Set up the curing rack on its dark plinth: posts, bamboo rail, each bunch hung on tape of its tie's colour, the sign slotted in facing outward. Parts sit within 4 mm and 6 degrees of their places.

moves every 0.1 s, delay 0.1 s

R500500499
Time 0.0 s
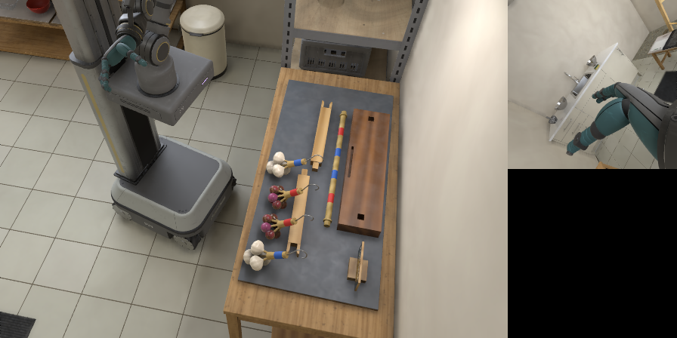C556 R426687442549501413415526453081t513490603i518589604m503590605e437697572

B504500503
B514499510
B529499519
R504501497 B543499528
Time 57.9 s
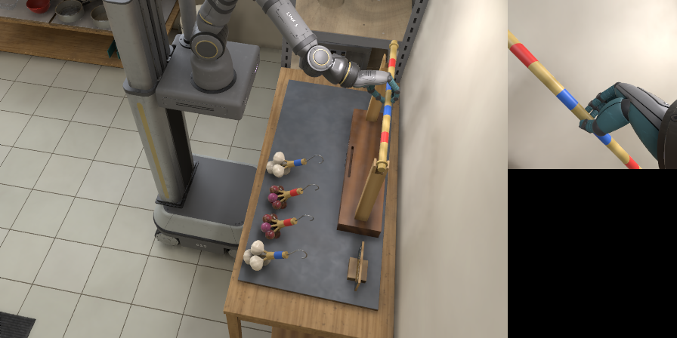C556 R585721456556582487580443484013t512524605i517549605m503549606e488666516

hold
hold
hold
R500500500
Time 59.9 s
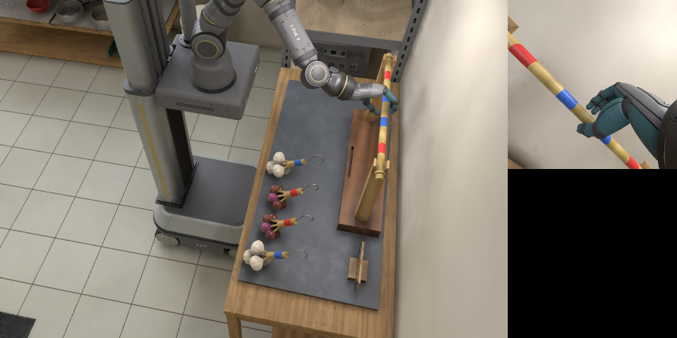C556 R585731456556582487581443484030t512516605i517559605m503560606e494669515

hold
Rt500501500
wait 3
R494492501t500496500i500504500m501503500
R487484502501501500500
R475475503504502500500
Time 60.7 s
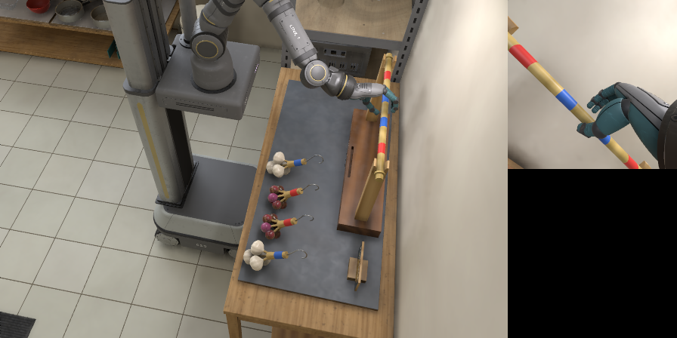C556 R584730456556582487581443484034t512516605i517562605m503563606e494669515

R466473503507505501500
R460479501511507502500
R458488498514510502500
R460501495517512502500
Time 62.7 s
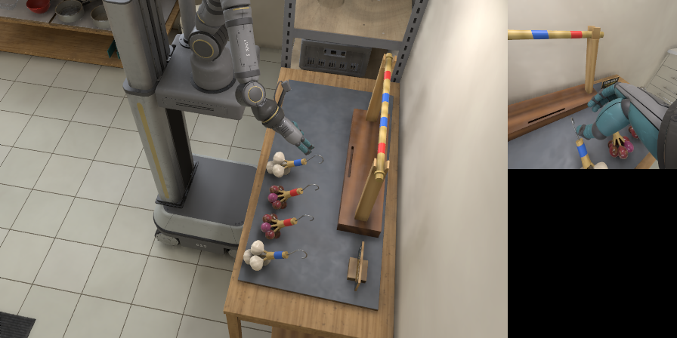C556 R533756447551579534543511410038t512514605i517564605m504564606e481665511

R480535494518513503500e532517483
R483538497518513503500
R486540500517513503500
R490538502515511503500
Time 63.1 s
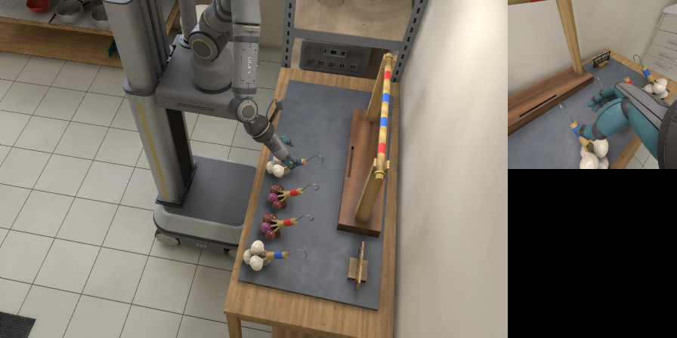C556 R527768446555572543527533410038t512514605i517564605m504564606e492670505

R494533503512509502500
R497521503508505501500
hold
R500502500
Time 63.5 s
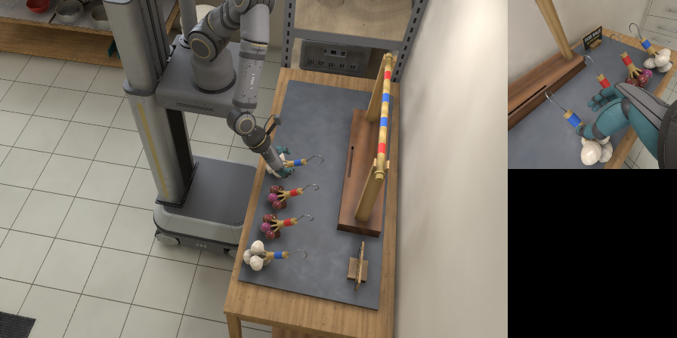C556 R524778447558567547518546413038t512514605i517564605m504564606e499677499

hold
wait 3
R502505503501502501500t500504500i500499500m500498500
R505511505502504501500t501509499i500495500m500497499
R508518509503505501500t500503500i500499500m500498500
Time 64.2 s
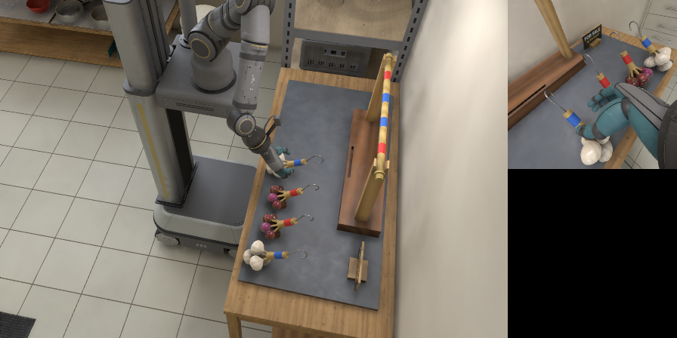C556 R525779447558567547517546413037t512515605i517564605m504564606e500677498

R510520510503504501500t501508499i500495499m500497499
R511519510502503501500t500501500i500498500m500498500
R510514509t500504500i500495500m500495500
R507508505t499503500
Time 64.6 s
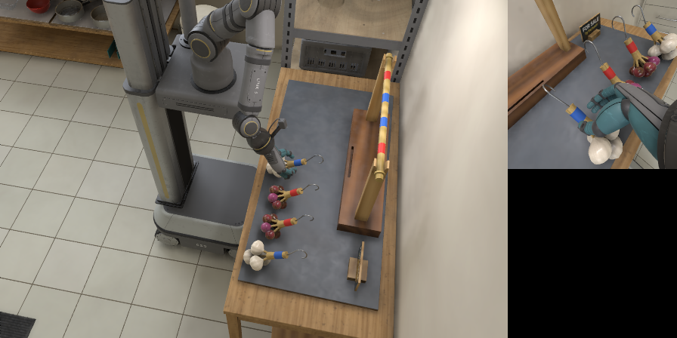C556 R528785451559566546512549414026t513522604i517560605m504560605e503680498

Ri500495500m500495500
R501501500t500503500i500495500m500495500
Rt500503500i500495500m500495500
Rt500503500i500495500m500495500
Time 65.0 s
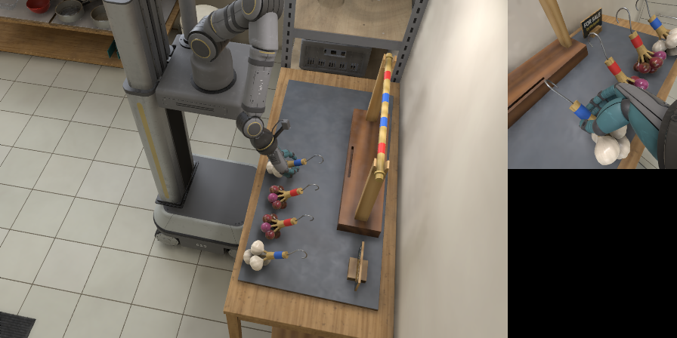C556 R529787452559566546512549414018t513525604i517555605m504555605e504681498

Rt500499500i500495500m499500500
Rt500501500i500499500m500499500
Rt501510497i500495498m500497498
Rt502518494i500491496m500494497
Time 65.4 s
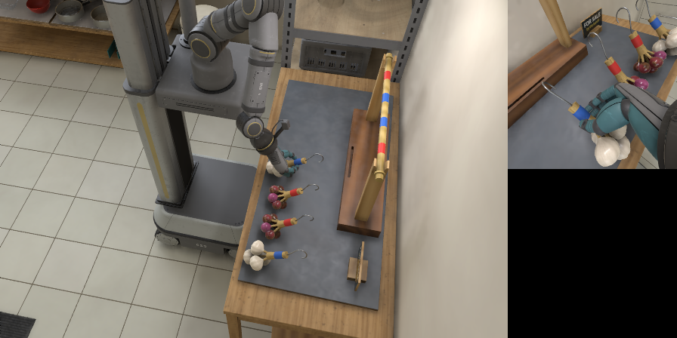C556 R529787452559566546512549414015t512524605i517551606m503553606e504681498

Rt502521492i500488495m500493497
Rt502519493m500493497
R500499500500500499500
R500498500499500496500
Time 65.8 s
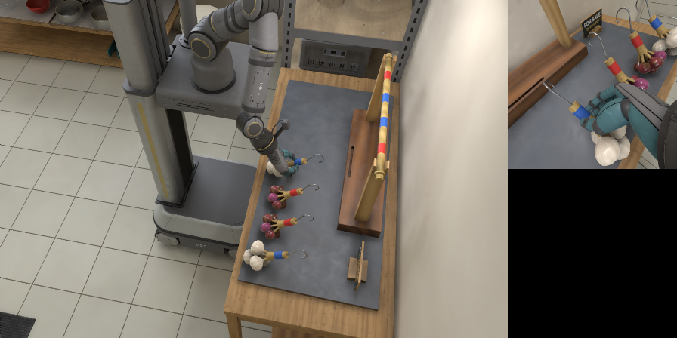C556 R529787452560566546512549414011t513527604i518550605m503552605e504681498

R499497500499500491500
R499496500498500486500
R499494500497500482500
R499492500496500480500
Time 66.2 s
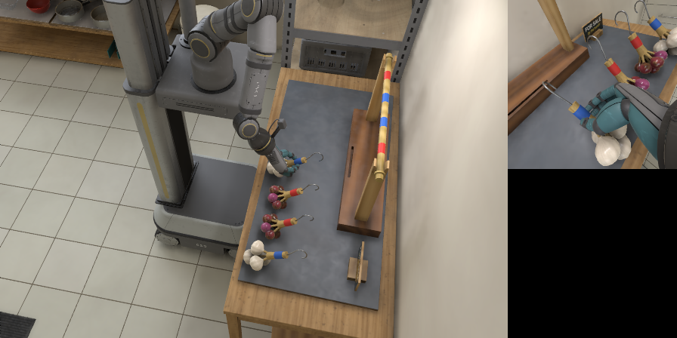C556 R529787452564563545515548413011t513527604i518550605m503552605e504682496

R498491500495500478500
R498491500496500478500e499516477
R498491500496500478500
R500487501496500481500
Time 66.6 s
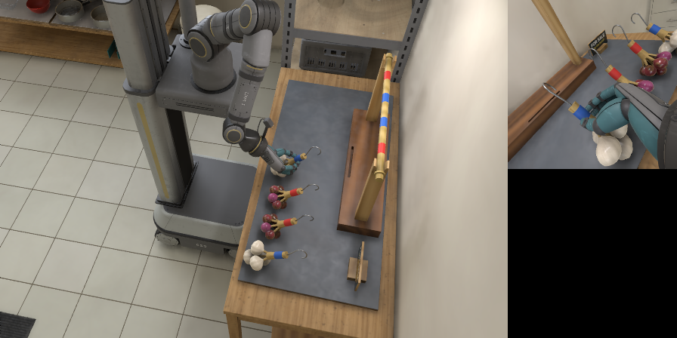C556 R529783452579545542526537411011t513527604i518550605m503552605e502686488

R502481502497500483500
R508471505498498486500
R515462509499496488500
R525456514499493488500
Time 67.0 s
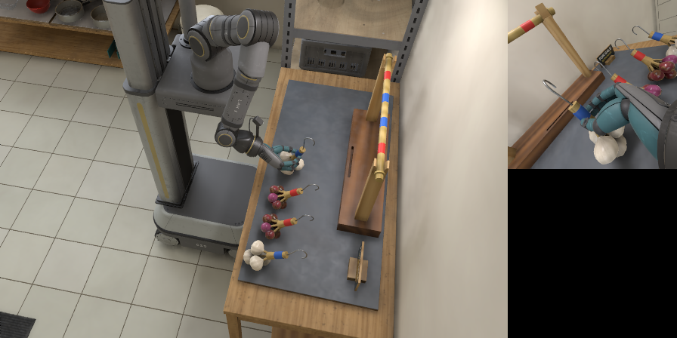C556 R530778452586531541533528410011t512527604i518550605m503552605e501688484

R532455519499492486500
R539459523498490484500
R544463525498490483500
R548468523498490483500e508498512
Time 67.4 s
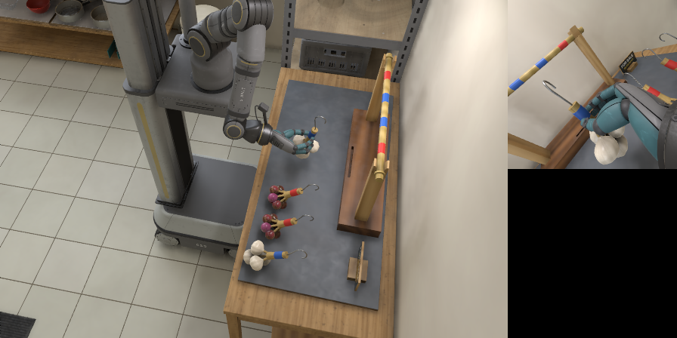C556 R538763458586518547543521412011t512527604i518550605m503552605e498681490

R551471521499490483500
R555476516499491485500
R556480511499493488500
R551486505499495491500t504519493
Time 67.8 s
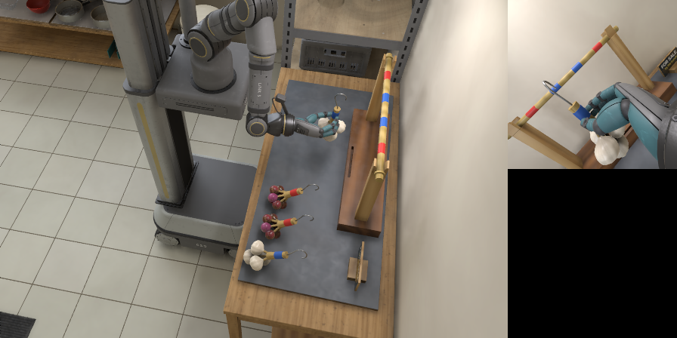C556 R557750467581500559558507419011t512527604i518550605m503552605e501681494

R541491501
R525496499500499497500
R512498498
hold
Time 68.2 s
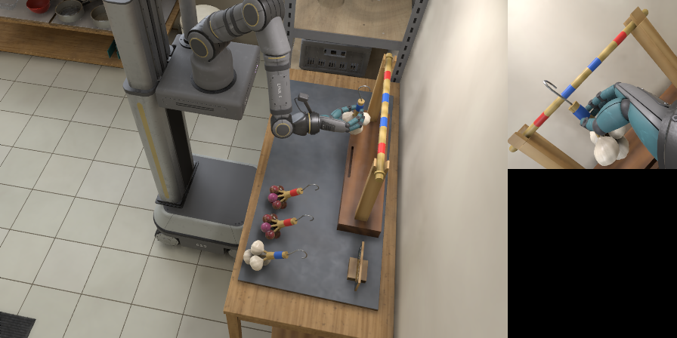C556 R572746468578494562563502422011t513527604i518550605m503552605e505683494

hold
hold
R503500499499502500500
R507501499499503499500
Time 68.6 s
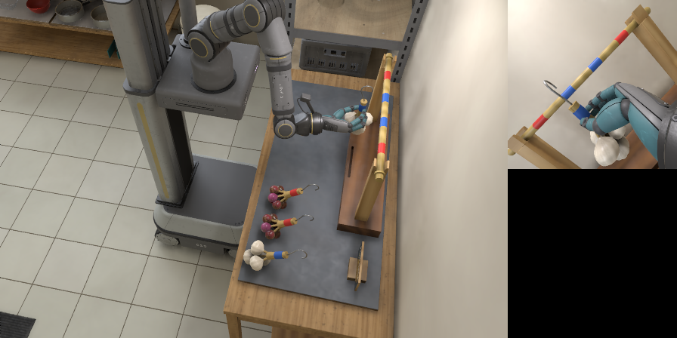C556 R573746468578494562562501422011t513527604i518550605m503552605e505684494

R512501498
R515500497
R519500495
R522501495
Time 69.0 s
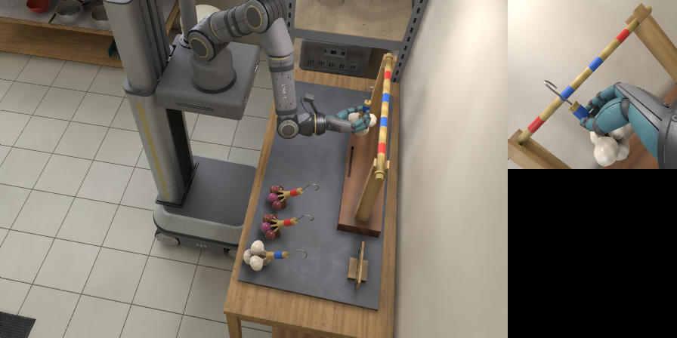C556 R576747467579494560560500420011t513527604i518550605m503552605e506685494

R522505495
R519507496
R515510496
R511512497
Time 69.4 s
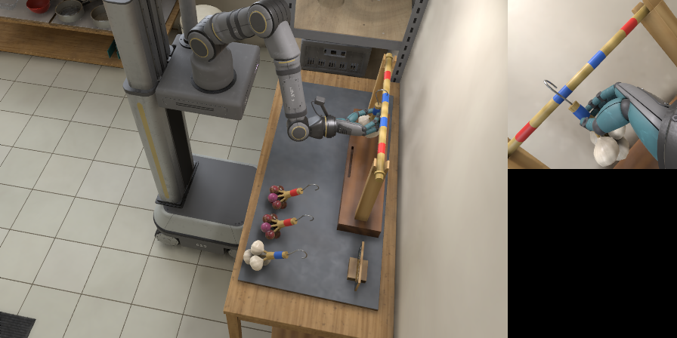C556 R584748466579494561561500420011t513527604i518550605m503552605e509688494

R506512498
R502510499
R500506500
hold
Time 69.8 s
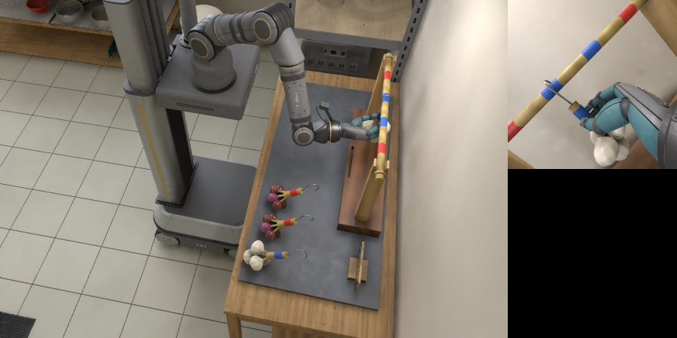C556 R587752465579494560560500420011t513527604i518550605m503552605e511692492

hold
hold
R500500500499501499500
R500500501
R500501501e504503502
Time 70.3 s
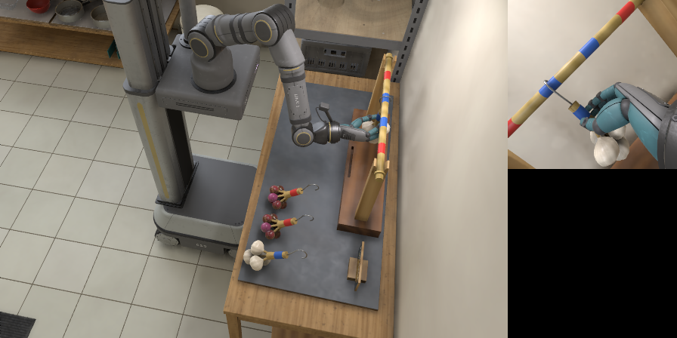C556 R587753465580494560560500420011t513527604i518550605m503552605e511692492

R500502501t502514495i499491496m500495498
Rt500505499i500497499m500498500
Rt500499500i500501500m500501500
Rt500499500i500501500m500501500
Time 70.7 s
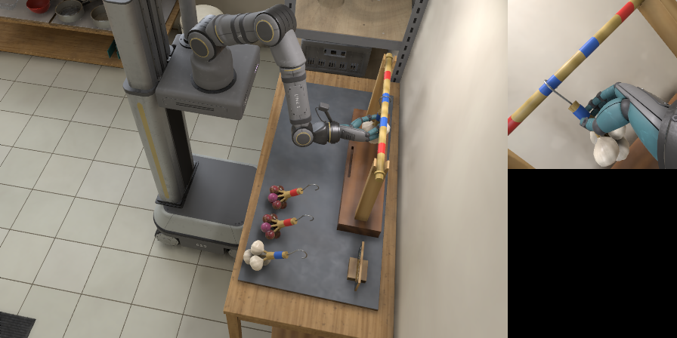C556 R587753465580494560560499420011t513527604i518550605m503552605e512693492

Rt500498500i500502500m500502500
Rt500498500i500502500m500503500
Rt500495500i500506500m500506500
Rt499493500i500508500m500507500
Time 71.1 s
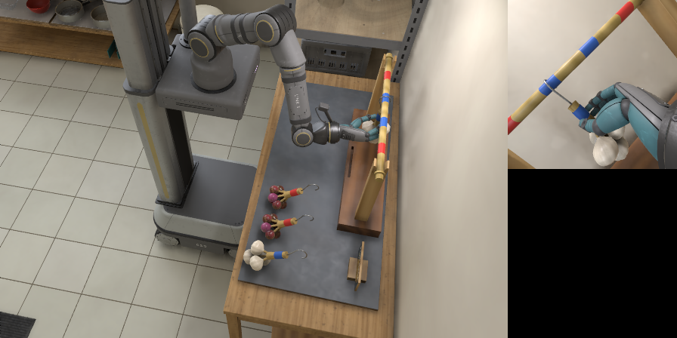C556 R587754465580494560560499420017t513524604i518553605m503554605e512693492

hold
hold
hold
hold
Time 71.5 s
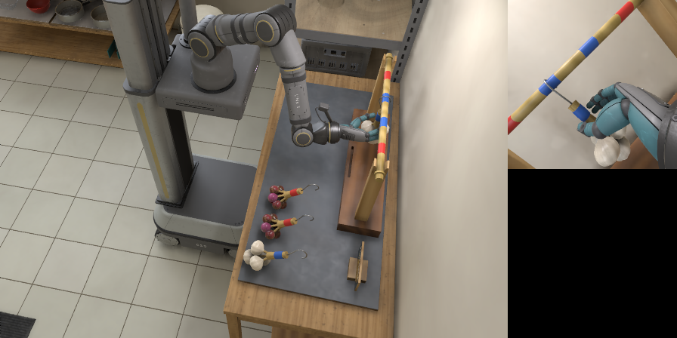C556 R587754465580494560560499420030t513518604i518560605m503561605e512693492

hold
hold
hold
hold
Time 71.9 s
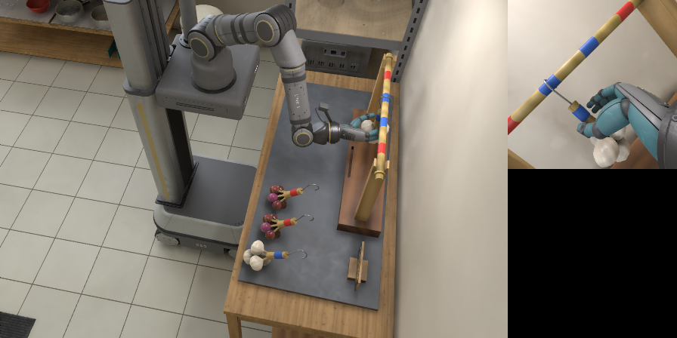C556 R587754465580494560560499420031t513518604i518561605m503561605e512693492

hold
hold
hold
R492501493t500496500i500504500m500504500
R482501486
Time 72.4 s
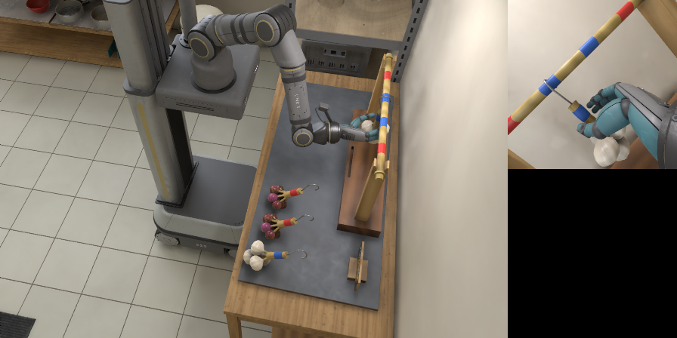C556 R587754465580494560560499420031t513518604i518561605m503561605e512693492

R468502476500500502500t500497500m500503500
R458502470500500505500
R450502465501500509500
R446502463501501512500
